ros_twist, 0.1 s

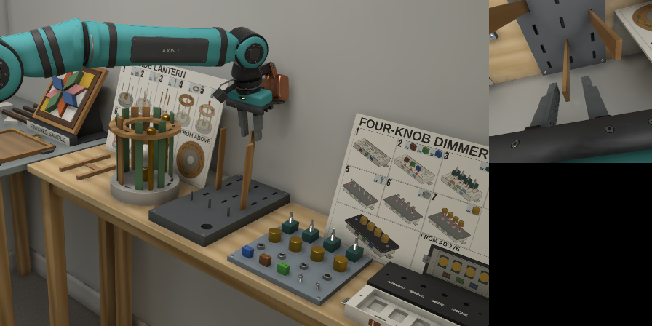R 775 -457 187, 22 -4 -98, 17 98 0, 32. Camera -409 -1043 619, 83 42 -36, 47 -88 7

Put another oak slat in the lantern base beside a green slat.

twist: {linear: {x: 0.000, y: 0.000, z: 0.000}, angular: {x: 0.00, y: 0.00, z: 0.00}}
gripper: {position: 0.000}
